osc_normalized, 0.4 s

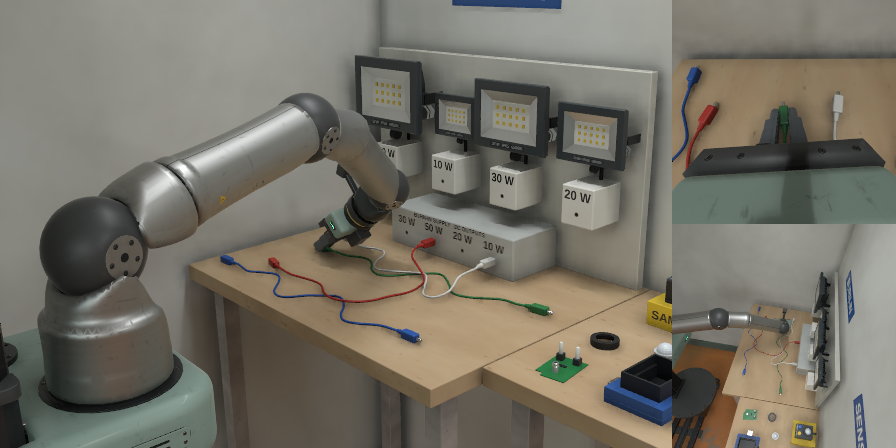R 661 414 18, -11 77 -63, 99 14 0, 13. Base. Camera -291 -888 573, 57 76 -30, 79 -61 -4

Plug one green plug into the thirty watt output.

[0.034, -0.040, 0.164, 0.017, 0.020, -0.244, 1.00, 0.000, 0.000, 0.000]
